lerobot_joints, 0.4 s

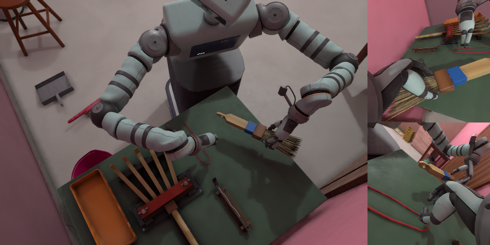R joints 87 67 -47 101 147 -91 -17, 528 -134 44, -8 6 -100, -13 99 7, 9, tips 14 22 90, 15 51 91, 5 36 62. L joints 84 58 -36 108 114 -89 67, 560 68 76, -30 -33 -90, -84 54 8, 40, tips 4 -12 106, 23 -60 105, 3 -68 106. Torso joints 72. Base. Camera 856 -251 947, -43 6 -90, 25 97 -5
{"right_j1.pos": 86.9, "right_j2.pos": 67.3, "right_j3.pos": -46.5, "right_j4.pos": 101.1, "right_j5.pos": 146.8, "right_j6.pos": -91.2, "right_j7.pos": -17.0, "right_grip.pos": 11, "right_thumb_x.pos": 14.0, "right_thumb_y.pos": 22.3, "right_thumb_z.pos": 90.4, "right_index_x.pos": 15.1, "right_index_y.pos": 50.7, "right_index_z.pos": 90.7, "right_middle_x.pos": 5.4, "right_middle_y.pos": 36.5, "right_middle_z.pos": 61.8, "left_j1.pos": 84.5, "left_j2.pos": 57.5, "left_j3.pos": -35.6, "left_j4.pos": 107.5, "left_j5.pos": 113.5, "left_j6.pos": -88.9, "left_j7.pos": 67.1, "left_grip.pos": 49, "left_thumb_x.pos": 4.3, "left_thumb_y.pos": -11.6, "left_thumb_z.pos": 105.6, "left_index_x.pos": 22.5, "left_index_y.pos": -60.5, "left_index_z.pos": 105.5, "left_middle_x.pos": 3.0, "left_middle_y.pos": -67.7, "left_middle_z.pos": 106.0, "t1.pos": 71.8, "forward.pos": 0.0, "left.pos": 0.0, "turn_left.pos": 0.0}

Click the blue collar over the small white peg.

{"right_j1.pos": 87.1, "right_j2.pos": 66.7, "right_j3.pos": -46.6, "right_j4.pos": 102.3, "right_j5.pos": 146.7, "right_j6.pos": -95.9, "right_j7.pos": -22.2, "right_grip.pos": 3, "right_thumb_x.pos": 15.1, "right_thumb_y.pos": 26.7, "right_thumb_z.pos": 89.6, "right_index_x.pos": 15.6, "right_index_y.pos": 49.5, "right_index_z.pos": 90.6, "right_middle_x.pos": 5.4, "right_middle_y.pos": 37.0, "right_middle_z.pos": 61.9, "left_j1.pos": 84.3, "left_j2.pos": 57.2, "left_j3.pos": -34.9, "left_j4.pos": 105.7, "left_j5.pos": 116.7, "left_j6.pos": -89.9, "left_j7.pos": 62.3, "left_grip.pos": 31, "left_thumb_x.pos": 8.7, "left_thumb_y.pos": -40.4, "left_thumb_z.pos": 100.8, "left_index_x.pos": 20.4, "left_index_y.pos": -48.1, "left_index_z.pos": 102.5, "left_middle_x.pos": 3.2, "left_middle_y.pos": -52.8, "left_middle_z.pos": 102.3, "t1.pos": 71.6, "forward.pos": 0.2, "left.pos": 0.2, "turn_left.pos": 0.0}
